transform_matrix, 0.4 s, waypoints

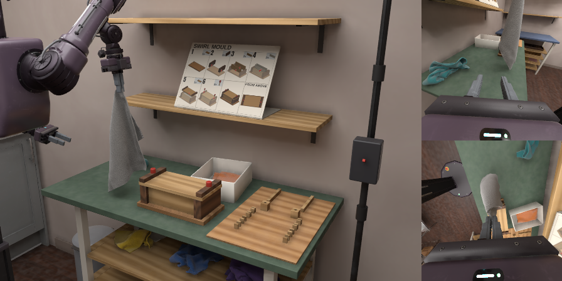R 490 -85 1307, -2 -14 -99, 99 -15 0, 3. L 493 264 1042, 26 -91 -31, -96 -27 -1, 41. Base. Camera -702 -1145 1588, 84 46 -30, 48 -88 0
right matrix: 0.147 0.989 -0.018 0.490 0.979 -0.148 -0.141 -0.085 -0.142 0.003 -0.990 1.307; gripper: 0.003
left matrix: 0.076 -0.963 0.258 0.493 -0.304 -0.269 -0.914 0.264 0.950 -0.009 -0.313 1.042; gripper: 0.041
base: 0.000 0.000 0.000

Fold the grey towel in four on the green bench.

right matrix: 0.413 0.908 -0.064 0.492 0.899 -0.418 -0.127 -0.082 -0.142 -0.005 -0.990 1.308; gripper: 0.000
left matrix: 0.075 -0.963 0.258 0.487 -0.303 -0.268 -0.914 0.246 0.950 -0.009 -0.313 1.039; gripper: 0.042
base: 0.000 0.001 0.000
